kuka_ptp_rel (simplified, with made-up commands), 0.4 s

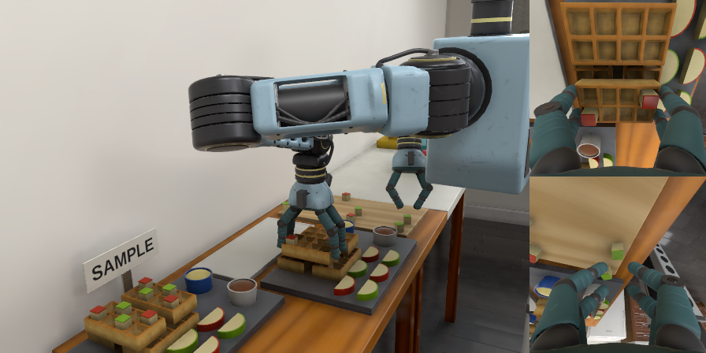R joints 93 92 -122 139 -91 63 18, 254 -231 921, -15 34 -93, -91 -41 0, 26, tips 19 -21 131, 19 21 131, -19 21 131, -19 -21 131. L joints 89 43 -109 129 -103 75 -87, 332 112 928, 0 0 -100, -100 -9 0, 103, tips 19 60 132, 19 -59 132, -19 -59 132, -19 60 132. Torso joints 758. Base. Camera -127 889 1331, 57 -78 -28, -81 -58 -4

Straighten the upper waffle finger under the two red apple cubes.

R: GRIP(25.9)
L: PTP_REL {A1 -1.23, A2 -0.54, A3 -0.83, A4 -1.03, A5 -1.56, A6 -0.92, A7 0.02}
L: GRIP(87.7)
